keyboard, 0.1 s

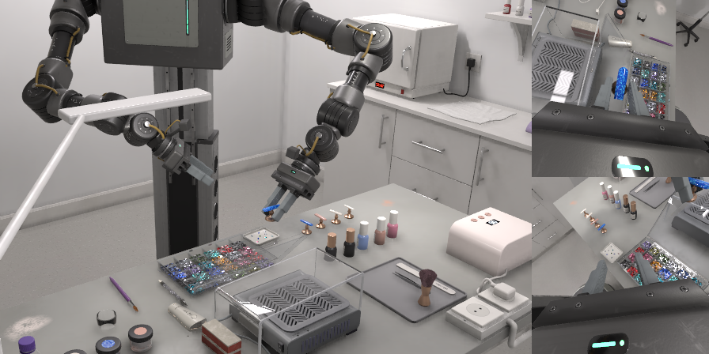R -133 631 1531, 79 61 8, 10 0 -99, 50. L 33 655 1368, -57 69 -45, -62 0 78, 28. Camera 846, 1 38 92, 100 -3 0

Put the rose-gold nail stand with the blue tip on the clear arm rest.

L> d6 r3 s20 q4 x5
